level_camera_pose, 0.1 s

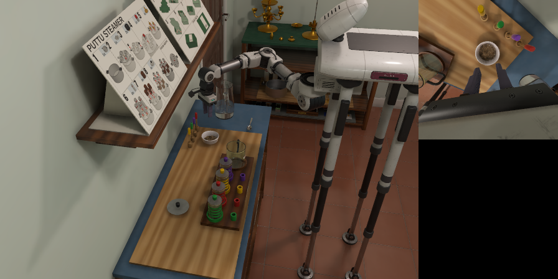R -33 1138 1742, 1 100 -2, -54 2 84, 34. Base. Camera 2113, -1 60 80, 100 2 0
R492784686501600498446502584034 B500500500

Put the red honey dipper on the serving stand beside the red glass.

R483786696500600498446501584034
